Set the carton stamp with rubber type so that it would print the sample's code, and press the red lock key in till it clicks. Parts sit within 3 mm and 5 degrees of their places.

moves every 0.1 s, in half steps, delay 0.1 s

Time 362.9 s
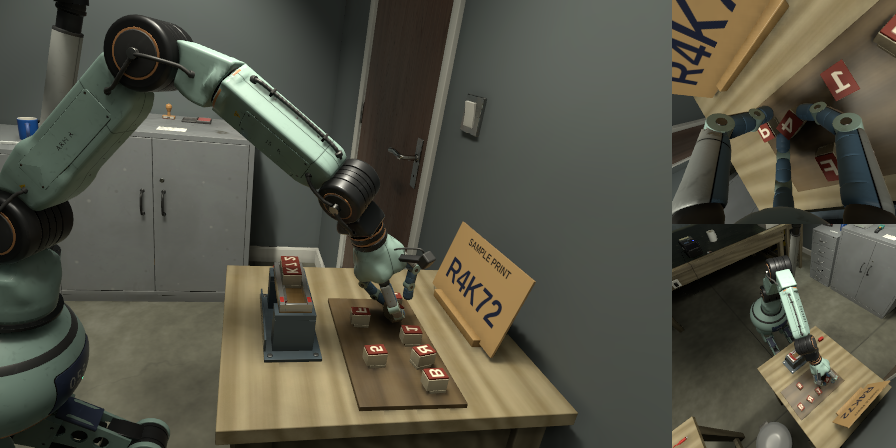C521 R539605429546585526425553459034t500477647i523512647m477512647e433512425

R500470500
R500466500i495500499m505499499
R500470500i495499499
R500478500m505499498
R500488500i494499498m506499498
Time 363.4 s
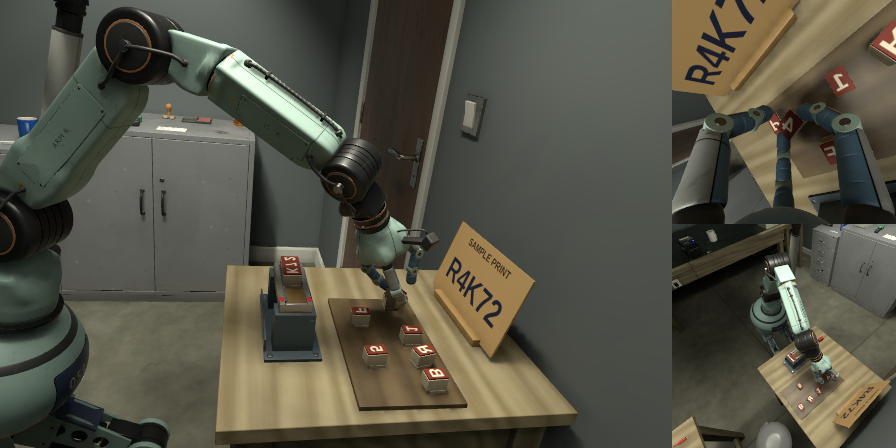C521 R539597429546585526426553459034t500476646i522512648m478512647e431510425

hold
Rm506499498
Ri494499498
R500498500i493499498m507499498
R496486499500492500500
R491474495500482500500m507499497
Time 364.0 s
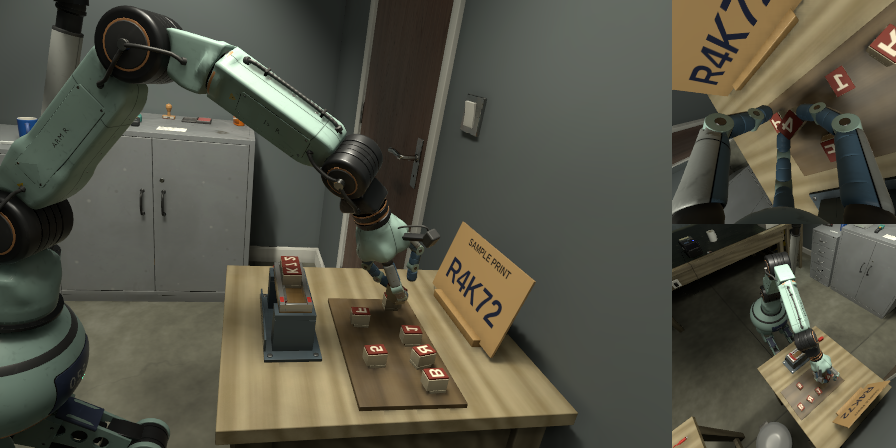C521 R539596429546585526426553458033t500476646i522512647m478512647e430510425

R483468493500474500500i492498497
R476468491500468500500m508499497
R464468487500464500500
R456472485500464500500i492499497
R451474483500462500500i491499497
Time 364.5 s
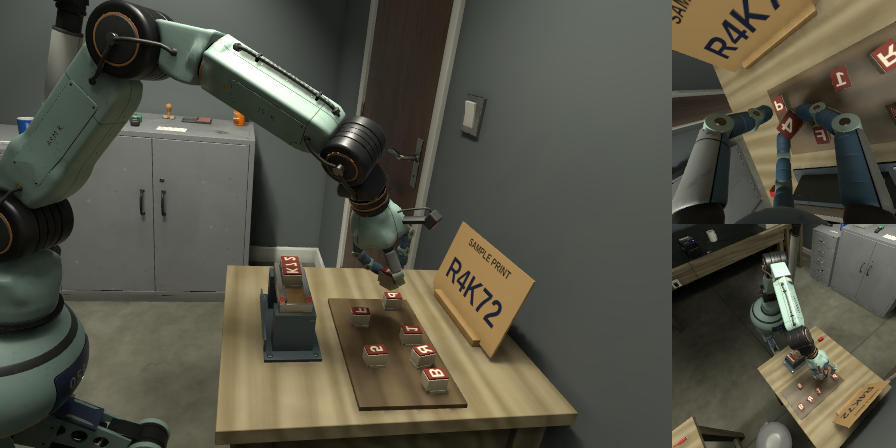C521 R532587427537585537440553439033t500476646i522512647m478512647e427508423

R445478482500462500500m509499497
R441482481500462500500
R439484480501462502500
R439486480501464502500i490499497m510499497
R440488478499464502500
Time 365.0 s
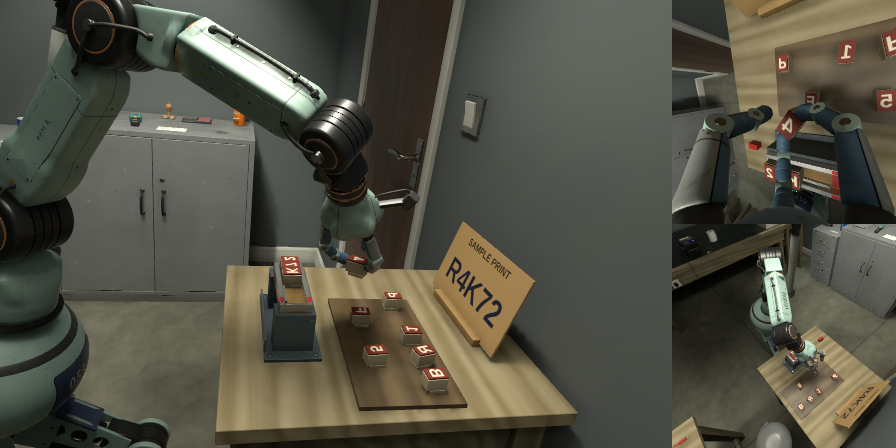C521 R516582422522585548466553422033t500476646i522512647m478512647e423505420

R439492480499464502500
R443496481499462502500
R447500482500462500500m511498497
R453502484500464500500i489499496
R460504486499464502500
